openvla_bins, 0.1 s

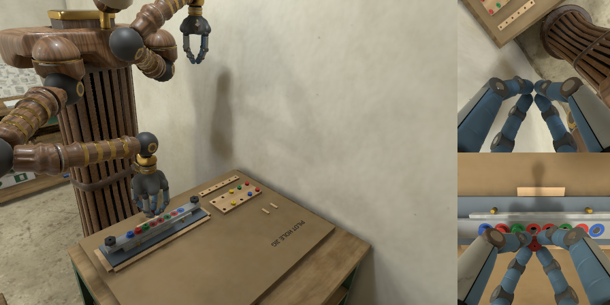R -291 221 1115, -5 89 46, 100 5 0, 16, tips 0 -17 179, 20 0 178, 0 18 178, -17 0 179. L -147 -414 1308, -5 88 47, -57 36 -74, 10, tips 0 14 179, 14 0 178, 0 -15 179, -14 0 178. Base. Camera 867, 4 -89 -46

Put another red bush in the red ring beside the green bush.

128 131 128 128 128 128 2 128 128 128 128 127 128 129 128 128 128 129 128 128 128 128 128 128 128 13 128 128 128 128 128 128 128 128 128 128 128 128 128 128 128
